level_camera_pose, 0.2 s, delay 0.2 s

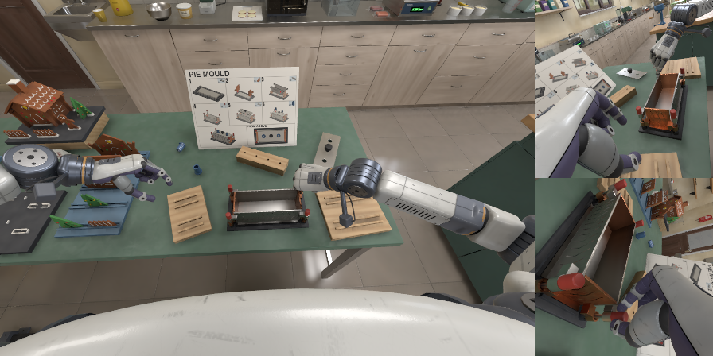R 114 555 357, 2 88 47, -99 -4 12, 4, tips 15 33 125, 16 58 126, 7 45 63, -10 43 56, -22 42 51. L -280 448 277, 46 88 -11, -71 29 -64, 26, tips 15 -18 124, 15 -75 126, 7 -44 74, -10 -40 66, -22 -39 59. Base. Head -3 55. Camera 646, 0 82 57, 100 0 0
R528639339502588547401496512004t500500500i500500500m500500500r500500500l500500500 L430612319546588489429529436026t500500500i500500500m500500500r500500500l500500500 B500500500 E500500

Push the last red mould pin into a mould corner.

R529639339502588547401496512024t500483499i499518499m500500503r500498502l500498503 L430612319546588489429529436027i500499499
